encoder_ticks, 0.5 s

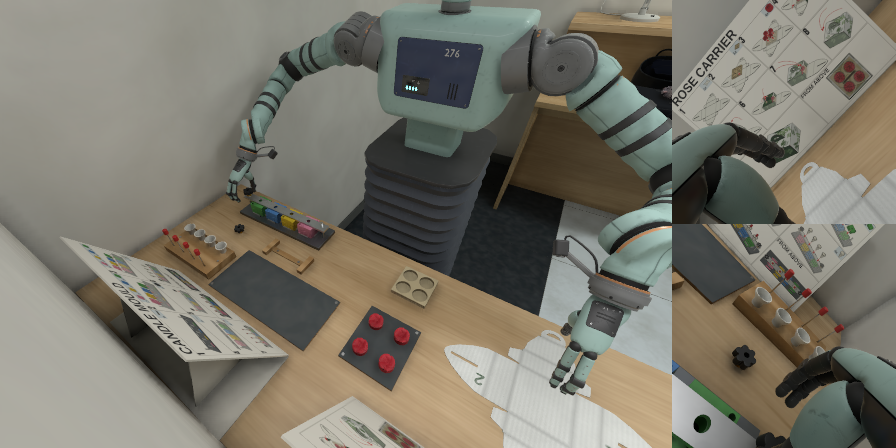R joints -20 69 -9 108 52 -41 44, 329 -471 879, 0 0 -100, 100 -9 0, 52, tips 14 3 104, 17 68 105, 4 68 105. L joints 9 61 -8 108 68 -76 46, 448 400 982, 0 0 -100, -100 0 0, 81, tips 13 10 103, 18 -89 104, 3 -89 105. Torso joints 359. Base. Camera 813 236 1467, -60 -43 -67, -56 83 -3
1825,2831,1949,3273,2635,1578,2546,52,14,3,104,17,68,105,4,68,105,2147,2736,1953,3277,2824,1189,2573,81,13,10,103,18,-89,104,3,-89,105,359,0,0,2048

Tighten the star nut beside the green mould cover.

1864,2860,1921,3210,2692,1622,2486,39,11,16,104,17,69,105,4,68,106,2146,2737,1953,3279,2824,1188,2575,81,13,10,103,18,-89,104,3,-89,105,359,0,0,2048
